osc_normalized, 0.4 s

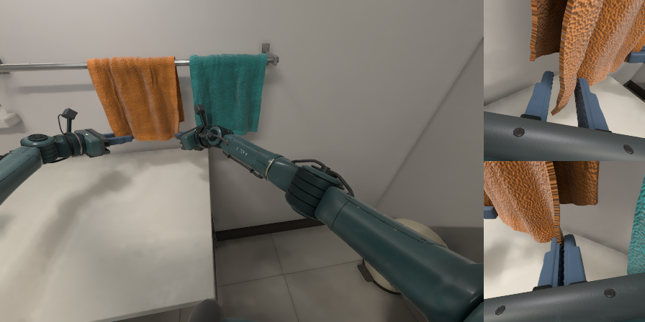R 740 113 911, 68 68 -28, 71 -71 0, 3. L 742 293 919, 69 -67 -28, -70 -71 -1, 27. Base. Camera 115 -13 1247, 79 -12 -60, -15 -99 0

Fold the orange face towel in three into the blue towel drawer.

[0.000, 0.000, 0.000, 0.000, 0.000, 0.000, 1.00, 0.006, -0.004, -0.003, -0.013, 0.003, 0.001, 0.75, 0.000, 0.000, 0.000]
